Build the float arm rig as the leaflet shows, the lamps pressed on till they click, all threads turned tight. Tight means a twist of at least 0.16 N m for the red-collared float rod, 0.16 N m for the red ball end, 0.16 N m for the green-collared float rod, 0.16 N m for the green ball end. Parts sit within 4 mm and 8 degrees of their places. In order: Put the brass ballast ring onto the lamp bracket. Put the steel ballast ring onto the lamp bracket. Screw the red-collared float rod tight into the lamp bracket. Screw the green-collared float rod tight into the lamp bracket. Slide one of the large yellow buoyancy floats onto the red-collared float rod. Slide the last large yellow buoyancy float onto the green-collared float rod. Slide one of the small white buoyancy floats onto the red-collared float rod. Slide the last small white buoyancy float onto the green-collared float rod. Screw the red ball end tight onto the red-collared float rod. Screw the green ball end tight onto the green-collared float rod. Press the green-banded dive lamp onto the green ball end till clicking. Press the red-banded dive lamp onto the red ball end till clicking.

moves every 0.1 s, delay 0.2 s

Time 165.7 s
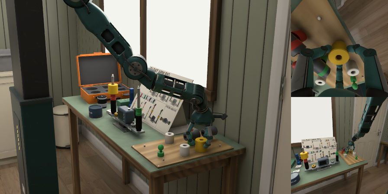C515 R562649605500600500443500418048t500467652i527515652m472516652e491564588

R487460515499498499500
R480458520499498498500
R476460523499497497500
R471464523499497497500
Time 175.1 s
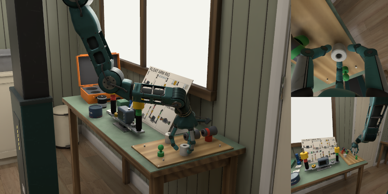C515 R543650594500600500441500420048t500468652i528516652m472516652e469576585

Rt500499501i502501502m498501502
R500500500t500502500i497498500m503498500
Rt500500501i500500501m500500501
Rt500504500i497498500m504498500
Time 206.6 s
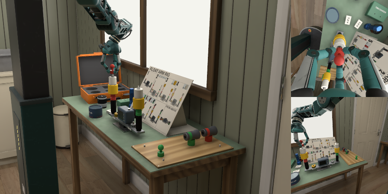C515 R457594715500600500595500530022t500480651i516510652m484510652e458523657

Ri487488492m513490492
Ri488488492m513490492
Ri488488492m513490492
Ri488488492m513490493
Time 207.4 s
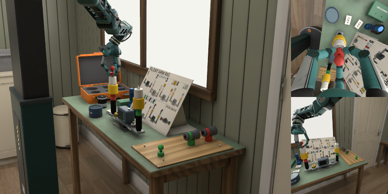C515 R457595715500600500596500528022t500480651i516509652m483510652e458523658

R500502499500531500500i488488493m513490493
R500502500500543500500i488488492m513490493
R500502500500553500500i488488492m513490493
R500502499500557500500i488488493m513489493
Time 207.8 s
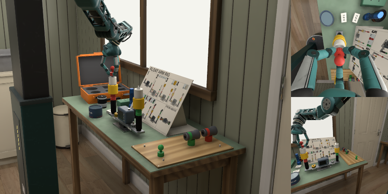C515 R457595715501600499599499484022t500481651i516509652m483510652e457535649

R500502499500557500500i488488493m513489493
R500502499500558500500i488488493m513489493
R500502499501557500500i488488493m513489493
R500502500501548500500i488488493m513489493
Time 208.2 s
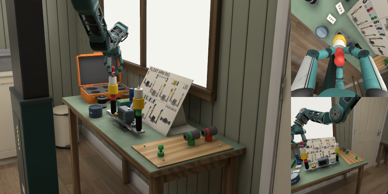C515 R457595715500600499555499417022t500481651i516509652m483510652e452546637

R500502500500536500500t500509496i491491495m510492495
R500502500500515500500t500503499i497497499m503497499
R500502500500493499500t500499500i501500500m499500500
R500502499500470499500t500498500
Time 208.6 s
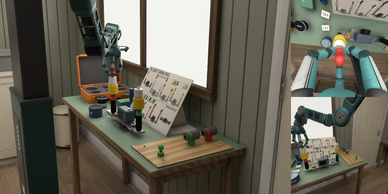C515 R457595715499600499508500400022t500480651i517510652m483510652e448549634

R500502499499453500500t500498500i501501500m499501500
R500501500500445500500t500499500i501501500m498501500
R501500501500444501500
R501499501500444501500
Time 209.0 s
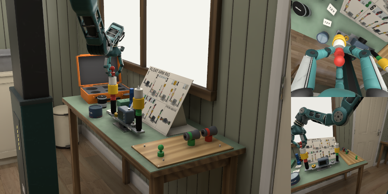C515 R457596714501600499553499415027t500477652i519511652m482510652e451548635

R500499501500444500500
R500499501500445500500i501500500
R500499501500448501500t500501501i498499500m501499500
R500499500500460501500t500503501i497498500m504498500
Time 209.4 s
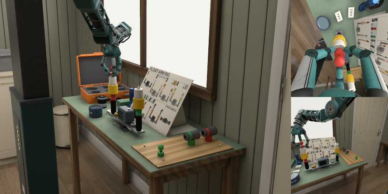C515 R457596714501600499598499482029t500477652i519511652m480511652e456537646

R499500499500476500500t500504500
R499500499500494500500t500504498i495497498m505497498
R500500499500510500500t500508496i489494494m511494494
R501501500500530500500t500512494i483490490m516491490
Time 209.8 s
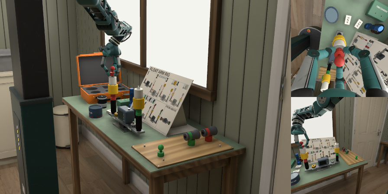C515 R457595715501600500596499530025t500479653i518510653m482511653e458523657

R500500500500546500500m515491492
R500499499500554500500i485491492
R500499499500556500500
R500500499500556500500
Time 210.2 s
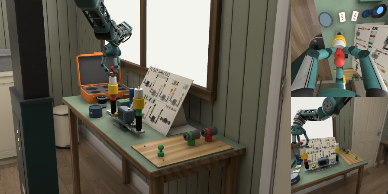C515 R457596715501600499596499472022t500480652i516509652m483510651e456537646

R500500499501556500500
R499499499501556500500
R499499499500555500500
R499499500500542500500
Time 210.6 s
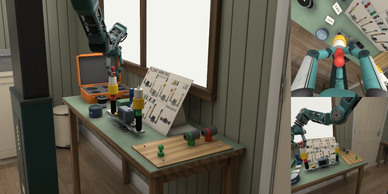C515 R457596714500600499545500411022t500480652i516509652m483510652e451548635

R500499500500525499500t500509496i488493494m512493494
R500499500500506499500t500503499i495497498m505497498
R500499500500490500500t500499500i501500500m499500500
R500500500500470500500t500499500
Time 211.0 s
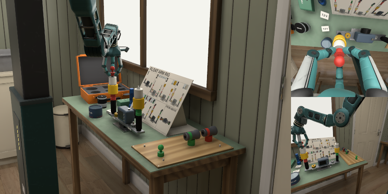C515 R457596715500600500507500400023t500480652i517510652m483510652e448550633

R500500500500454500500t500498500i501501500m499501500
R500500500500446500500m499501500
R500500500500444500500t500499499i501500499
R500500500500444500500
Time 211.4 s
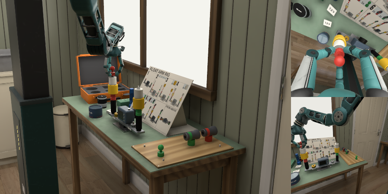C515 R457596714501600499560499420027t500477652i519511652m481511652e452546637

R500500501500444501500
R500499501500445501500
R501499501500447500500t500499501i500500501m501500500
R500499500500458500500t500502501i498499501m504498500
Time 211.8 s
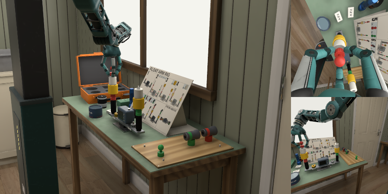C515 R457596715500600500599500489029t500477651i519511651m481511652e457534649

R499500499499474500500
R499500499500492500500t500504500i497498500
R500500500500508500500t500501500i498499499m502499499
R500501500500528500500t500505498i491495496m509495496
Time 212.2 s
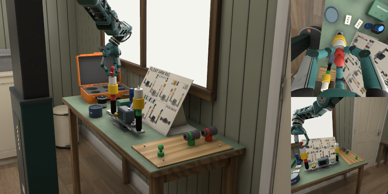C515 R457595715501600500595499530026t500479652i518511653m482510653e458523657

R501500500500545500500t500508496i488493494m512493493
R500500499500554500500m513493494
R500500499500557500500t500509496i488493494m514492493
R499500499500556500500t500510495i487493493m515491492
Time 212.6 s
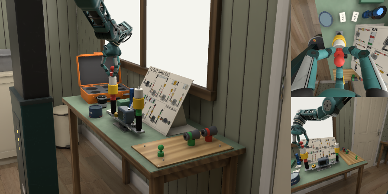C515 R457596715501600499597499474023t500480652i516509652m483510652e456537647

R499500499501556500500t500511495i486492493
R499500500501556500500
R499499500500555500500
R499499500500543500500
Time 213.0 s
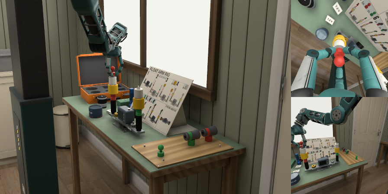C515 R457596714500600499556499417022t500480651i516509652m484509652e453546638

R499499501501528500500
R500499501500514500500t500509496i488493494m514492493
R500499500500505500500t500510496i487493493m514491492
Rt500511495i486492492m515490491
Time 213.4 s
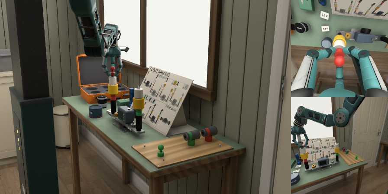C515 R457596714499600500503500400022t500480651i516509652m484510652e448550633

Rt500507497i490495495m511493494
R500499501500499500500t500506497i493496496m509494495
R500499500500494500500t500502499i497498498m504497498
R500499500500487500500t500499500i499500500m499500500
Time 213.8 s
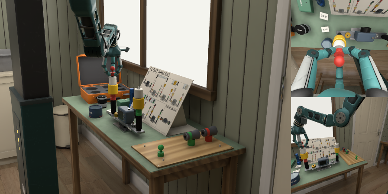C515 R457596714500600500502500400022t500480652i516509652m483510652e447550633

R500500500500472500500t500499500i501500500
R500500500499455500500t500499500i501501500m499501500
R500500500500446500500t500498500i501501500m498501500
R501500500500444500500
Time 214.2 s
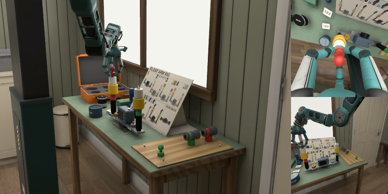C515 R457596714500600499541499409027t500478652i518511652m482511652e450548635

R500500500500444500500t500499500
R500500501500444501500t500501500
R500500501500445501500
R501499501500446500500t500500501m501500500
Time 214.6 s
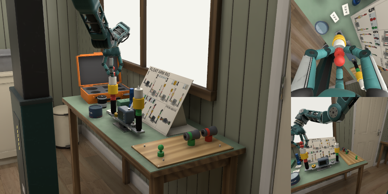C515 R457596714501600499595499468029t500477652i519511652m480511652e456538645

R500499500500457500500t500504501i497498500m504498500
R499500499500473500500
R499500499500491500500t500503498i496498498m504498498
R500500499499506500500t500507496i490494495m510494495
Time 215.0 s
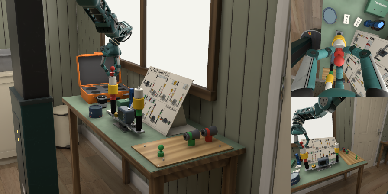C515 R457596715501600500597499525026t500479653i518510652m482511653e458526655

R501501500500526500500t500511494i484491491m516491491
R501500500500544500500t500511495
R500499499500554500500
R500499499500556500500
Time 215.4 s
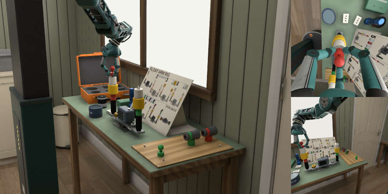C515 R457596715501600499600499496022t500480652i516509651m483510652e457532651

R500499499501556500500
R500499499501556500500
R500499499501556500500
R499499500500556500500
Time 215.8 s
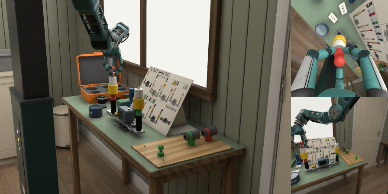C515 R457596715500600499573499431022t500480652i516509651m483510652e454543641

R499499500500545500500
R500499500501529499500t500510496i487493493m513492493
R500499500501510499500t500504498i494497497m506497497
R500499500500493500500t500499500i501500500m500500501
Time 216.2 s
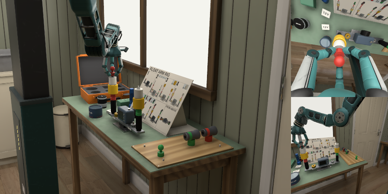C515 R457596715499600500507500400022t500480652i516509651m483510652e448550633

R500499500499474500500m499500500
R500499500499457500500t500498500i501501500m499501500
R500500500500447500500t500498500i501501500m499501499
R500500500500444501500
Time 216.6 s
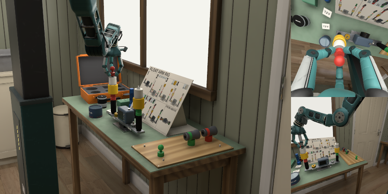C515 R457596714500600499539499408027t500478652i518511652m482511652e450548635

R500500500500444500500
R501500501500444500500t500501500
R500500501500444501500
R500499501500446501500t500499501m499501501
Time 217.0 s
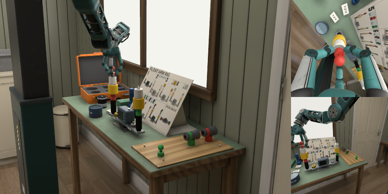C515 R457596714501600499594499466028t500477652i519511652m481511652e456539645

R500499500500456501500t500504501i497498501m502499501
R500500499500470500500
R500500499500488500500t500501500i499500500m501500500
R500500499500505500500t500505497i493496496m507496497
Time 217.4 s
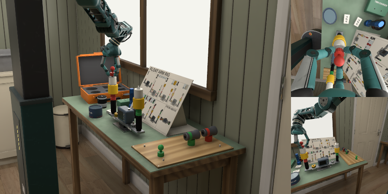C515 R457596715500600500596500528026t500479653i518510653m481511653e458524657

R500500499500525500500t500510495i487493493m513493493
R501500500500542499500t500513494i484491491m516491491
R500500499500553500500
R500499499500556500500
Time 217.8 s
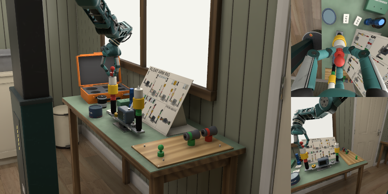C515 R457596715501600499600499498022t500480652i516509652m483510652e457532651

R500499499500556500500
R500499499500556500500
R500499499501556500500
R500499499501556499500
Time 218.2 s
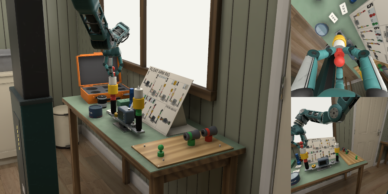C515 R457596715500600499567499426022t500481652i516509652m483510651e453545638

R499499500501546499500
R499499500500531499500t500511495i487492493m514492493
R500499500500512500500t500505498i493496497m507496497
R500499500500495500500t500499500i499500500m500500501
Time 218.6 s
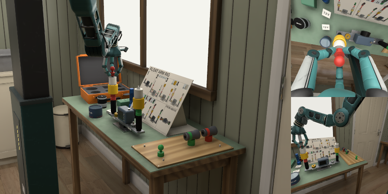C515 R457596715499600500508500400022t500481652i516509652m483510651e448550633

R500499500500476499500i501500500m499500500
R500500499499458499500t500498500i501501500m499501500
R500500500499447500500t500498500i501501499m498501499
R500500500500444500500i501501499
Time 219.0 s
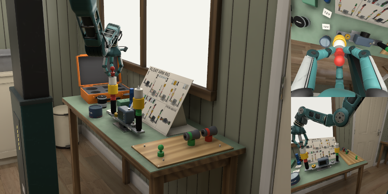C515 R457596714500600499537499407026t500478652i518510652m482511652e450548635

R501500501500443501500
R501500501500444501500
R500499501500445500500
R500499500500446500500t500499500i501501501
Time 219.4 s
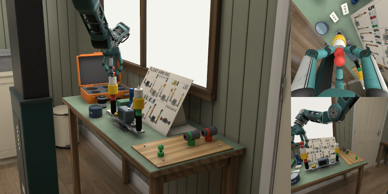C515 R457596714501600499593499464029t500477652i519511652m480511652e456539645

R499499500500455501500t500505500i498499501m503499501
R499499500500469501500t500505500
Ri496498500m503498501
R501500500500503500500t500502499i497498499m503499499
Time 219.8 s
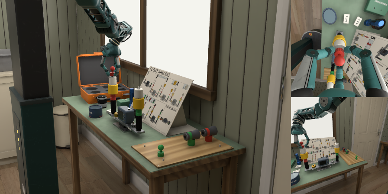C515 R457596715500600500597500524027t500479652i519511652m481511652e458527655

R501501500500522500500t500506497i491495495m509495495
R501501500500541499500t500511494i486492492m515491491
R500500499500552499500t500513494i485491492
R500499499500556500500
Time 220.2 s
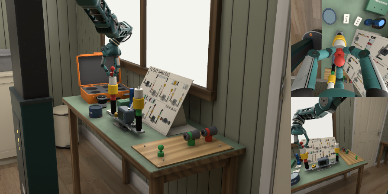C515 R457596715501600499600499500023t500481652i517510652m483510652e457531652

R500499499501556500500i486492493
R500499499501556500500t500511495
R500499499500556500500
R500499499500556500500
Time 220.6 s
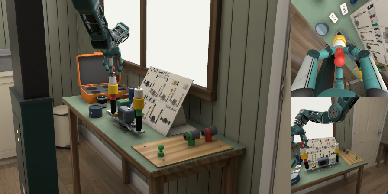C515 R457596715500600499569499427022t500481652i516509652m483510651e453545638

R500499500501548500500
R500499500501533500500
R500499500500517499500
R500499500500507499500
